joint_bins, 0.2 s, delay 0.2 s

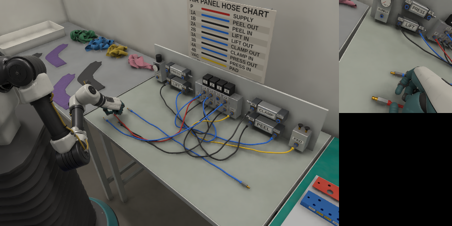R joints -22 15 126 -20 -83 81, 310 -359 21, 19 8 -98, 35 -94 0, 7, tips 17 31 107, 18 63 108, 6 43 74, -10 40 66, -21 39 60. Torso joints 359. Base. Camera -762 -641 854, 78 0 -63, -5 -100 -7

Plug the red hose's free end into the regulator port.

128 128 126 128 130 129 19 128 128 128 128 128 128 128 128 128 128 128 128 128 128 128 128 128 128 128
